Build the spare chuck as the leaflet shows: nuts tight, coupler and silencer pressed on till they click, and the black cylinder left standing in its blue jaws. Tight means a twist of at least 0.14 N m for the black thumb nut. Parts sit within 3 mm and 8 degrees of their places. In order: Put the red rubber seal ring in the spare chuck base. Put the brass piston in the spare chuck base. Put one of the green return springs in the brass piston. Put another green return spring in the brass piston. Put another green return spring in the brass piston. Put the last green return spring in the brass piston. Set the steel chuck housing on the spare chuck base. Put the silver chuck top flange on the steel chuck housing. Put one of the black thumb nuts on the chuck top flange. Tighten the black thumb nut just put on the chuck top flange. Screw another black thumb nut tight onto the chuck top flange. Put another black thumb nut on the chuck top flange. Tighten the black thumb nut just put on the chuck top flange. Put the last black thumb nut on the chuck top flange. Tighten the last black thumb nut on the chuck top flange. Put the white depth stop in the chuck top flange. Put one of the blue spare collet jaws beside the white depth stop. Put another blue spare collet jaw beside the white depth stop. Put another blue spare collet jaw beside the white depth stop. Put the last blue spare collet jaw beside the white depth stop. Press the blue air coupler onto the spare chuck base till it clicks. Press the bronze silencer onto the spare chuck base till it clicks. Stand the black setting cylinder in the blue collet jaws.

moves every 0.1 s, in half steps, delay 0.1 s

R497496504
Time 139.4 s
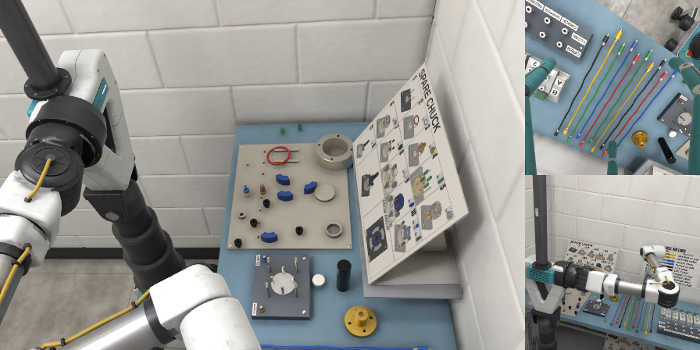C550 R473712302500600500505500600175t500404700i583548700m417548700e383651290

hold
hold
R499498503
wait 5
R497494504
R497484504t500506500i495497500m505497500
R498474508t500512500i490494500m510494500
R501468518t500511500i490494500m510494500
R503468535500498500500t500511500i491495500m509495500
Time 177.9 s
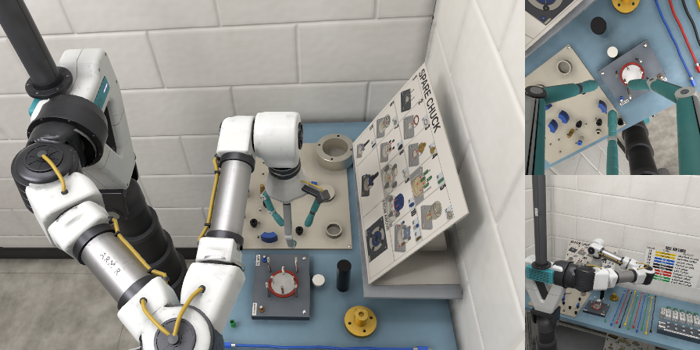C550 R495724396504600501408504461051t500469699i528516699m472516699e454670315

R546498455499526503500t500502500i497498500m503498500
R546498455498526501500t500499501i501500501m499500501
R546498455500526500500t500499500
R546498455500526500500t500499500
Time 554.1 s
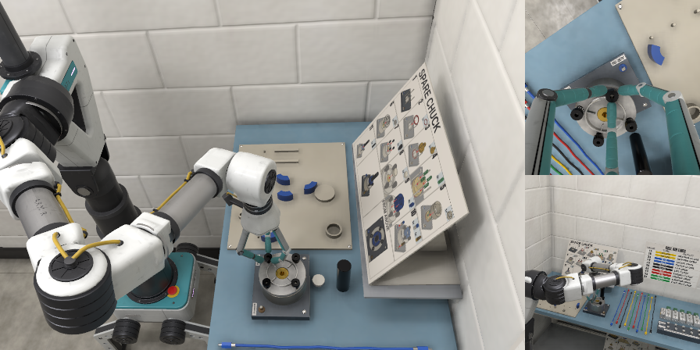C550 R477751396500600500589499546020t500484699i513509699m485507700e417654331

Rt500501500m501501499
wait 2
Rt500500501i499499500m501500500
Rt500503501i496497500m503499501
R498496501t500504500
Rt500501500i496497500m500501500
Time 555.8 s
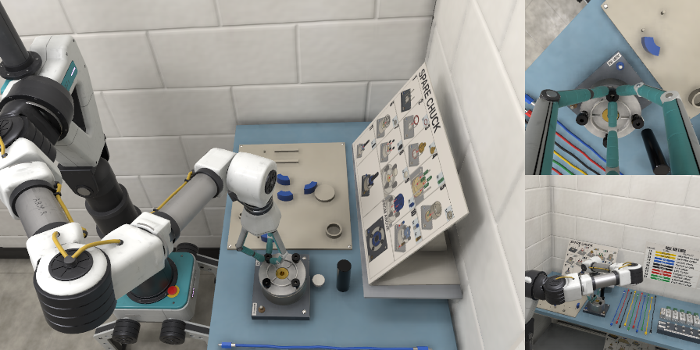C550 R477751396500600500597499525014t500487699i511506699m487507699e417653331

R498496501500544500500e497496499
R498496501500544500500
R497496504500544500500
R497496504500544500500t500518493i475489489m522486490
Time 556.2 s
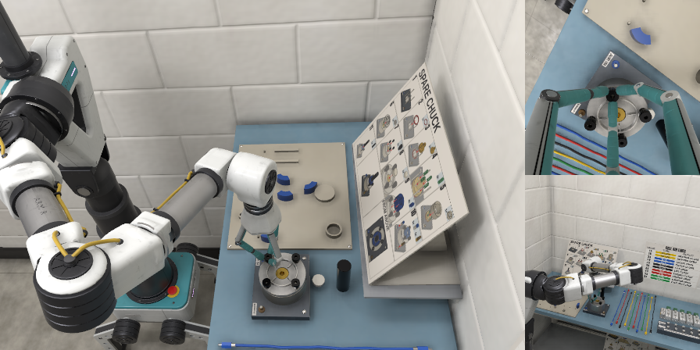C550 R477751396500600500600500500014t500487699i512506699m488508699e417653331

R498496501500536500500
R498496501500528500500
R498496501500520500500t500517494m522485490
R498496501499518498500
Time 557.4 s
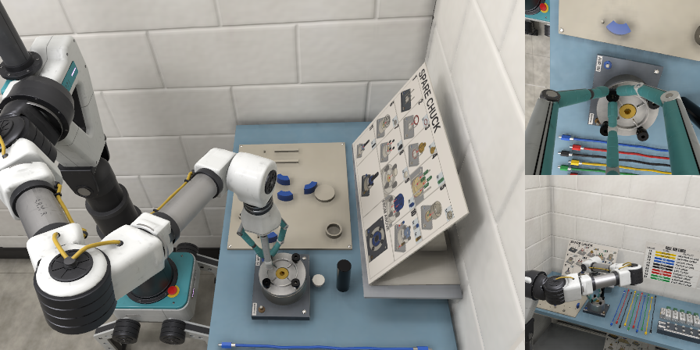C550 R477751396500600500592500460014t500488699i511506699m488507699e417654331

R498496501500506500500
R498496501500506500500
R496496502500506500500
R496496502499506498500
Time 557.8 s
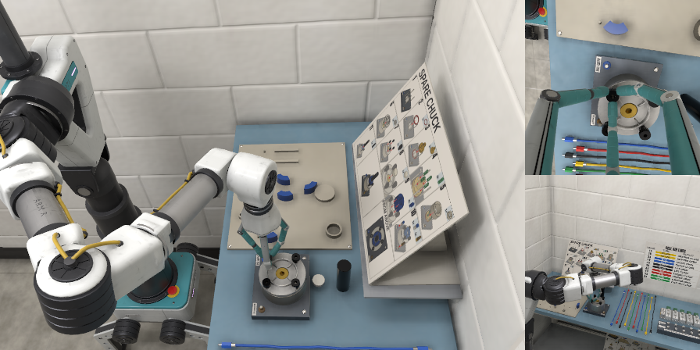C550 R477751396500600501590500457014t500488699i511506699m488507699e416654331

R496496502499506498500
R498496501500506500500
R498496501500506500500
R498496501500506500500
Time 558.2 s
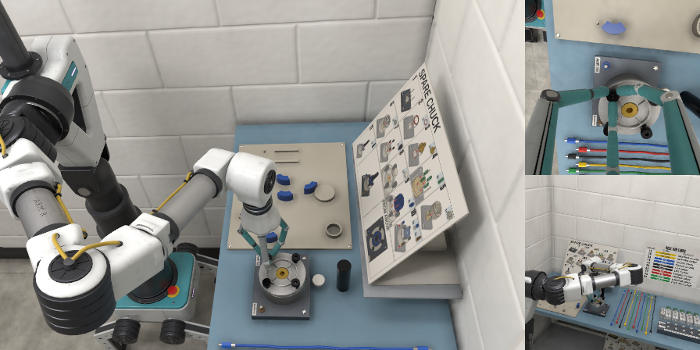C550 R477751396501600500589500453014t500488699i511506699m488508699e416654331

R498496501500506500500t500521492i468487485
R498496501500506500500
R498496501498506501500e500494500
R498496501498506501500e500494500
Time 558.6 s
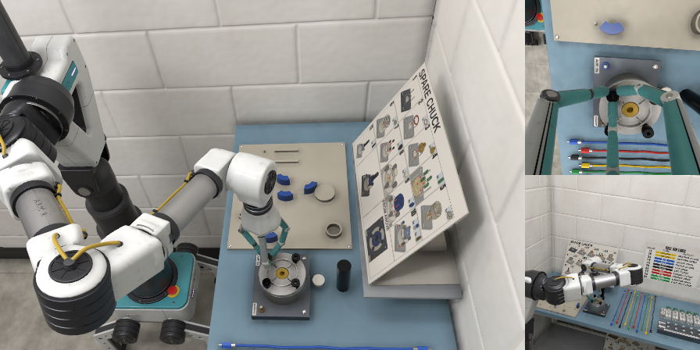C550 R477751396501600501587500451014t500488699i511507699m488507699e416654331

R498496501500506500500e497494499
R498496501500506500500
R496496502500506500500
R496496502500506500500
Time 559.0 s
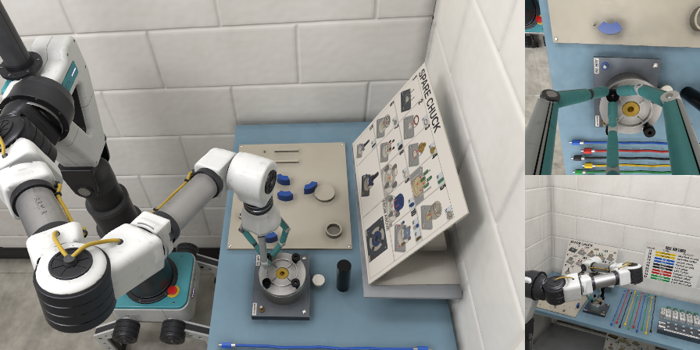C550 R477751396500600500585500448014t500488699i511507699m488507699e417653331

R498496501500510500500
R498496501500514500500
R498496501500512500500
R496496502500510500500
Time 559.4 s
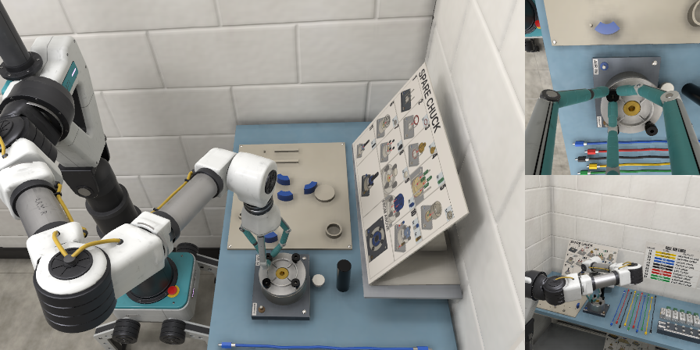C550 R477751396500600500582500443014t500488699i511507699m488508699e417653331

R496496502500508500500i467488484
hold
R498496501500506500500
R498496501500506500500
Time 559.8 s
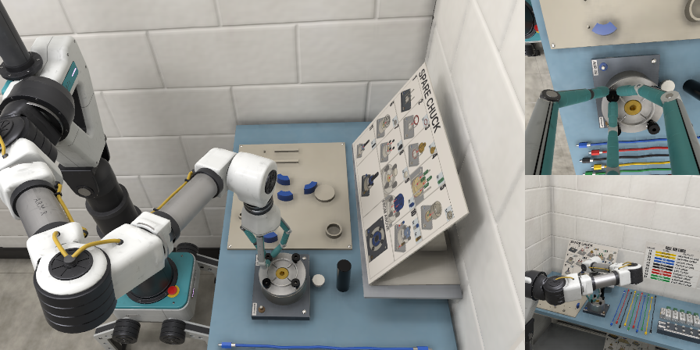C550 R477751396500600500580500440014t500488699i511508699m488508699e417653331

R496496502500510500500
R496496502499514498500
R496496502499516498500
R496496502500518500500i469485484
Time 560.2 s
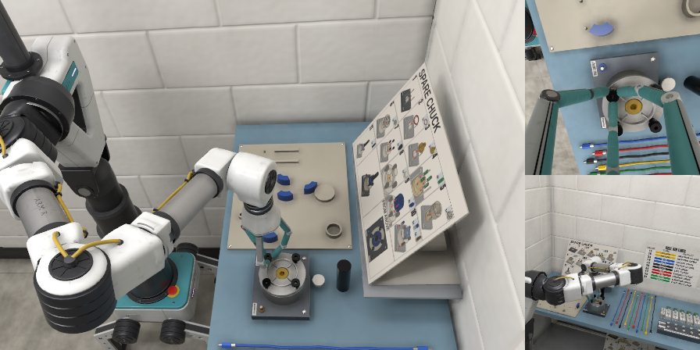C550 R477751396501600500576500435014t500488699i510508699m488508699e417654331

R498496501500514500500
R498496501500510500500
R496496502500506500500
R496496502500506500500
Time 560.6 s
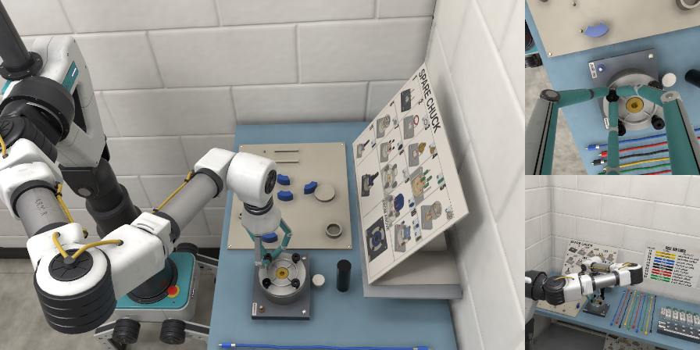C550 R477751396501600500571500430014t500488699i511507699m488508699e416654331

R496496502500506500500
R496496502500508500500t501520492i468487484m526480486
R496496502500510500500
R496496502500514500500
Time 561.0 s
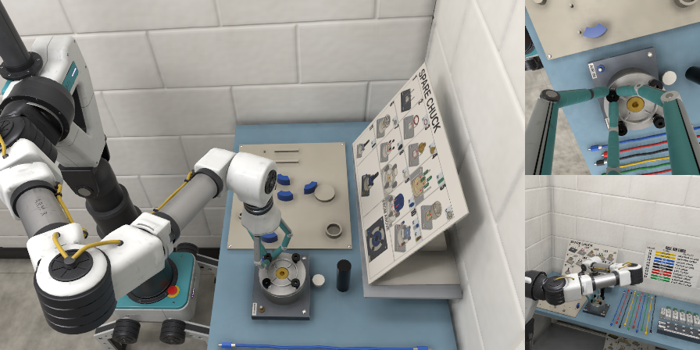C550 R477751396501600501569500427014t500488699i511507699m488509699e416654331

R496496502500516500500
R496496502500516500500i467488484m525478486
R496496502500514500500
R496496502500510500500
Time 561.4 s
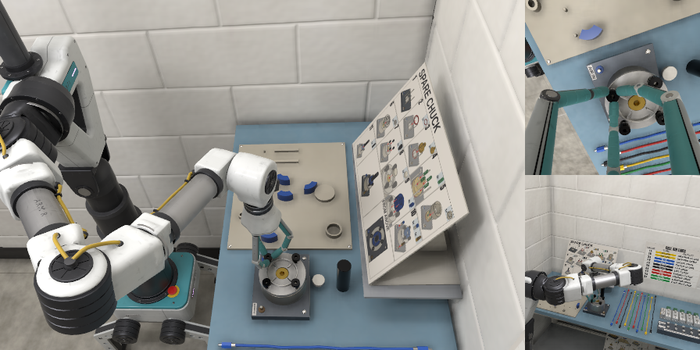C550 R477751396501600501562500421014t500488699i511506699m489509699e416654331

R496498502500496500500
hold
hold
hold
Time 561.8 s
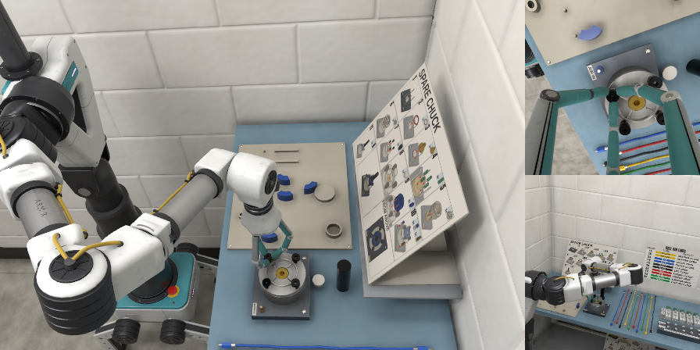C550 R477751396501600501562500422014t500488699i511507699m488509699e416654331

hold
R496496502500510500500t501520493i467489484m525477486
R496496502500518500500
hold
hold
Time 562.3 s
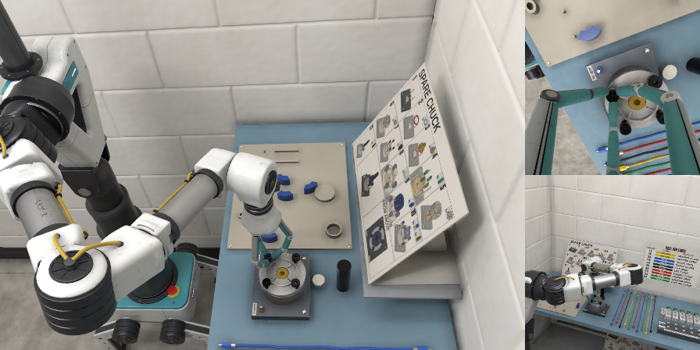C550 R477751396501600501559500419014t500488699i511507699m488509699e416654331

hold
R496498502500502500500
Rt501520493i466489484m524476486
hold
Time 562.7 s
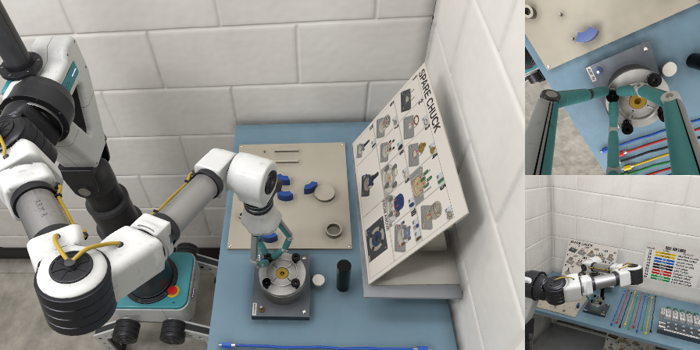C550 R477751396501600501556500417014t500488699i511507699m488509699e416654331

hold
R496496500500504500500
R494498501500508500500
R494498501500508500500
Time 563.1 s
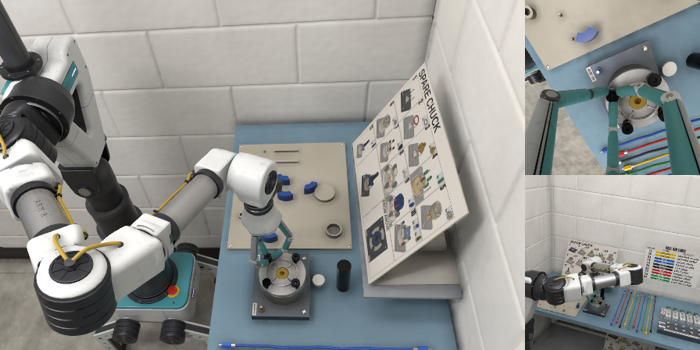C550 R477751396501600501556500417014t500487699i511507699m488508699e416655331

hold
hold
hold
R494498501500506500500t501520492i466490484m524475486
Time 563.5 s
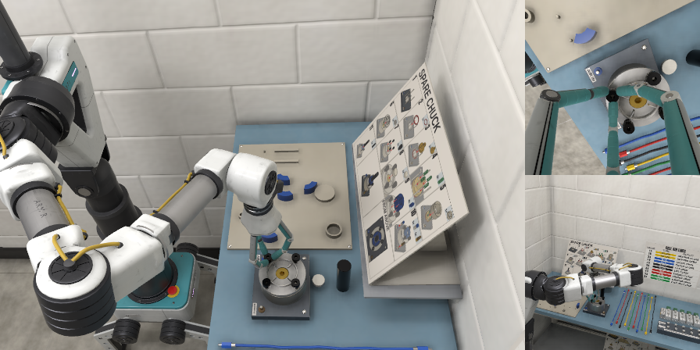C550 R477751396501600501553500415014t500487699i511507699m488508699e416655330

R494498501500510500500
hold
hold
hold
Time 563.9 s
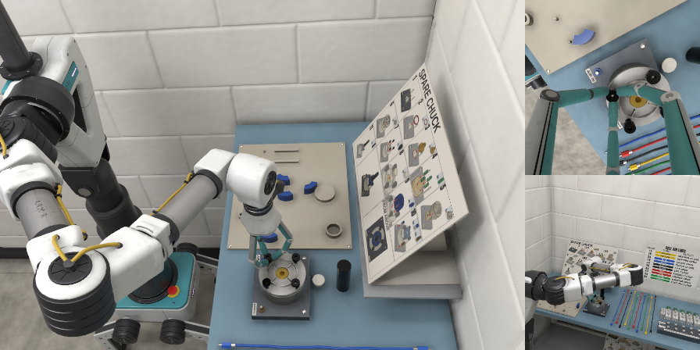C550 R477751396501600501550500413014t500487699i511507699m488508699e416655330

R494498501498502501500
hold
hold
hold
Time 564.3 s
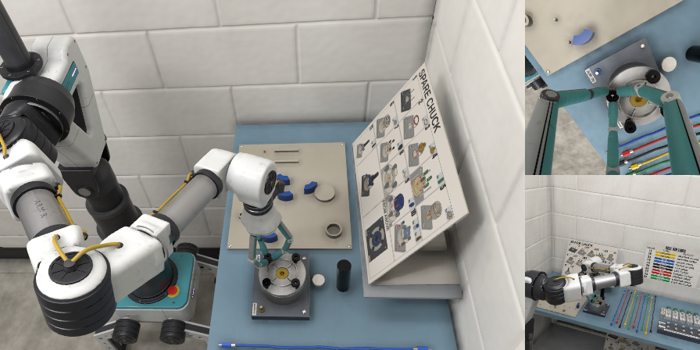C550 R477751396501600501549500413014t500487699i511507699m488508699e416655330

R496498502500500500500
hold
hold
hold
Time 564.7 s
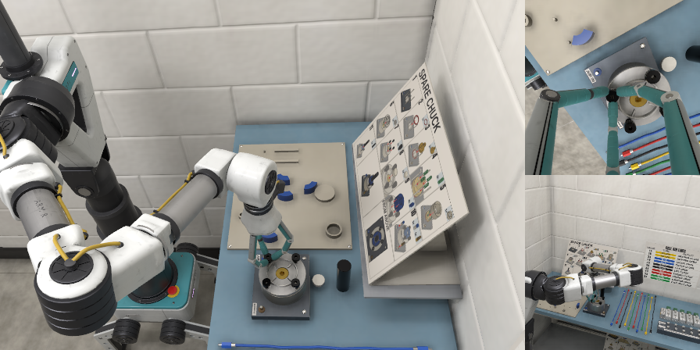C550 R477751396501600501549500413014t500487699i510507699m488508699e416655330

R496498502t501520493m523475486
hold
hold
R496498502
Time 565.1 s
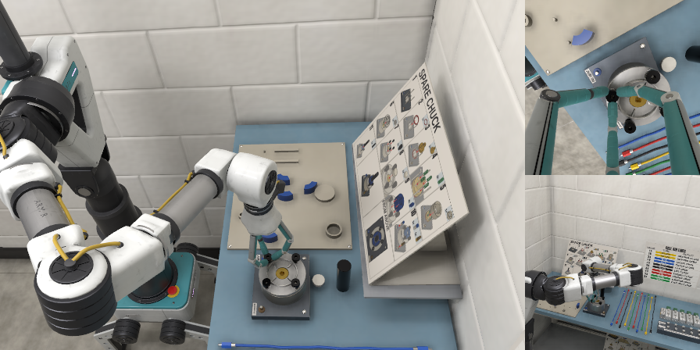C550 R477751396501600501549500413014t500487699i510507699m488507699e416655330

hold
R496498502500498500500t501510497i483494493m512487494
R494498501500492500500t500501500i500499500m501500500
R491498500500468500500t500499500i501500500m499500500
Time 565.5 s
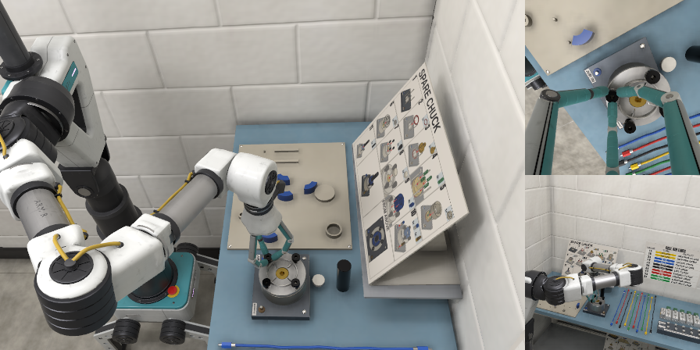C550 R477751396501600501550500413014t500487699i510507699m487507699e416655331

R491498500500428500500t500499500i501501500m498500500
R494498501500418500500t500498500m498500500
R496498502500438500500i499500499m498501500
Rm499501500
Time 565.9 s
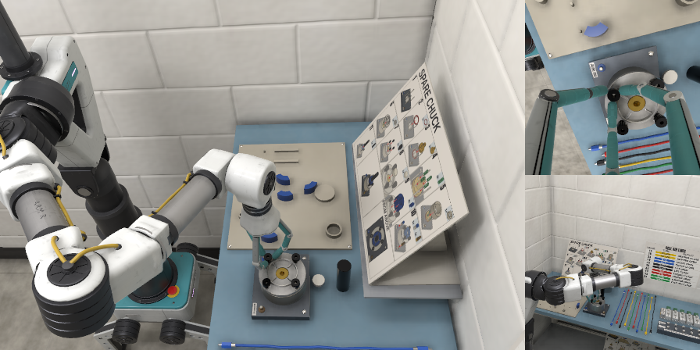C550 R477751396501600501574500432020t500485699i514510699m486508699e416655330

Ri499498499
hold
Ri499497499
hold
Ri498497499
Rt500503500i502498500m502499500
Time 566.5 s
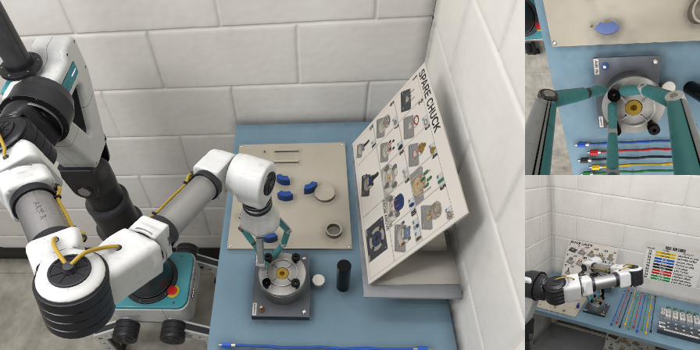C550 R477751396500600501582500442021t500484699i514510699m485509699e416656330

R499496503t500505500i502499501m503498500
Rt500505500m503498500
R502496504t500505500m503498500
Rt500504499i496498499m504498499
R501498502499502498500t500509496i488493496m511494496
Rt500515494i483490493m518490493
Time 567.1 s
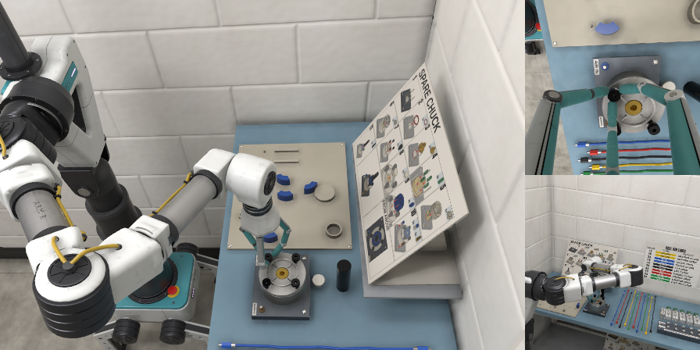C550 R477751396500600501582500442017t500488700i515509699m487507700e416655330

Rt500518492i480488491m522488490
Rt500520492i477487490m524487489
R501496502500506500500t500522491i474486488m526486487e497494499
R502496504500512500500t500522491i473486488m528486487
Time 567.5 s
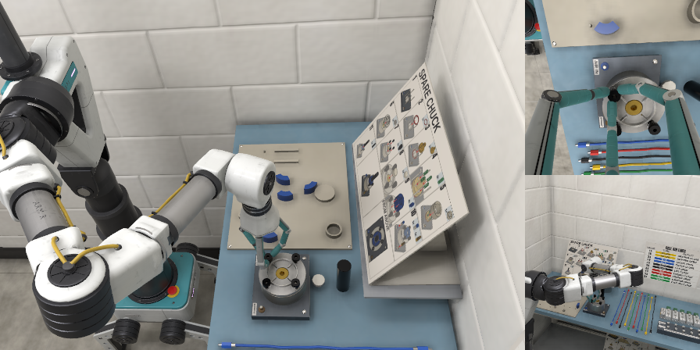C550 R476751396501600501581500442014t500489699i514507699m488506699e416656330

R502496504500516500500i472486488
R502496504499516498500
R501496502499518498500
R501496502500518500500
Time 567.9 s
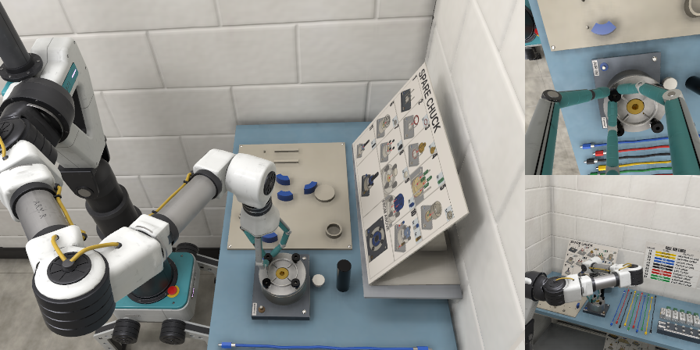C550 R476751396500600501577500436013t500489698i514506699m489507699e416655330

R504496503500514500500i471488487m526484487
R504496503500510500500
R504496503499508498500i470490487m525483487
hold
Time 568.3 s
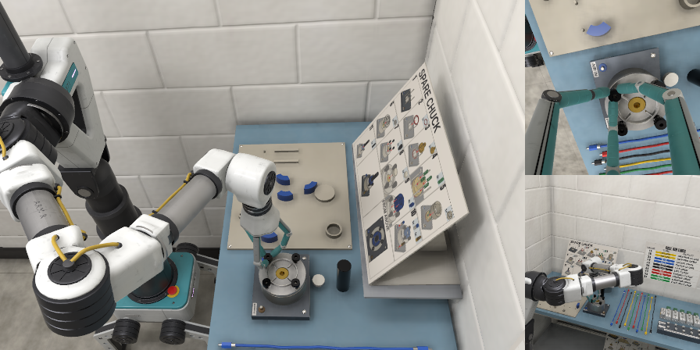C550 R476751396500600501571500430013t500489698i515505698m489507699e416655330

R501496502499506498500i470491488m526482487
R501496502500506500500
R501496502500508500500
hold
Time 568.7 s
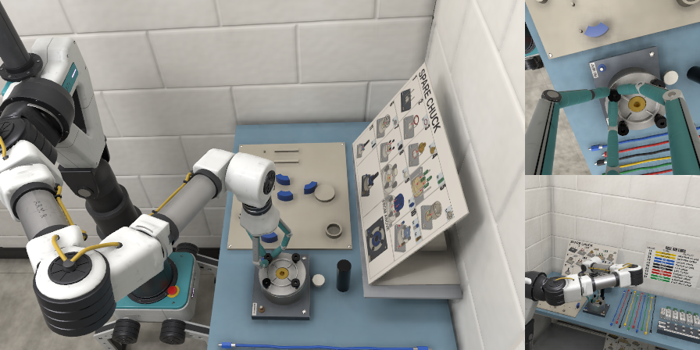C550 R476751396500600500569500427013t500489698i514507698m489507699e416655330

R501496502500506500500
R501496502499506498500
R501496502499508498500
Ri470491488m525481486
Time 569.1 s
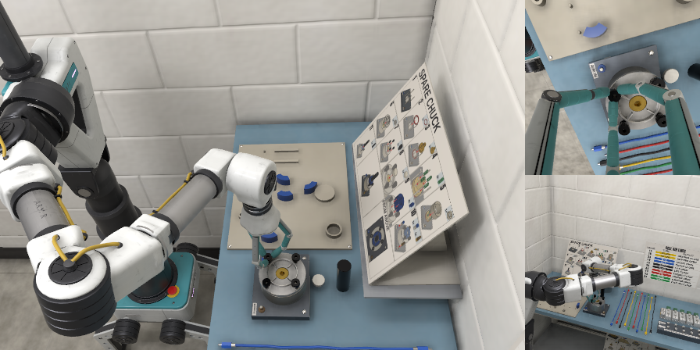C550 R476751396500600500566500425013t500489698i514506698m489507699e416655331

R503496501500506500500
R503496501500506500500
R503496501500508500500i470492488m525480487
R498498501500498500500
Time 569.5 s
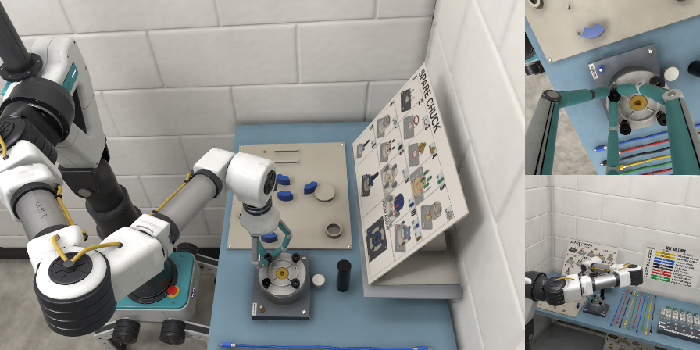C550 R476751396500600500564500423013t500489698i514506698m489508699e416655331

hold
Ri469492488m524479487
hold
hold
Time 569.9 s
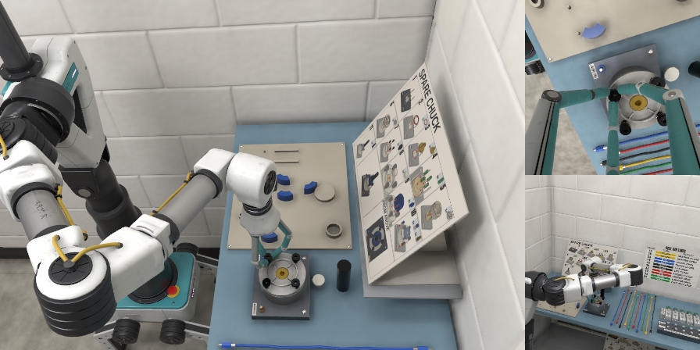C550 R476751396500600500565500424013t500490698i514507698m489507699e416655330

R501496502500506500500
R503496501500510500500
Ri469493487m524478486
R503496501499506498500
hold
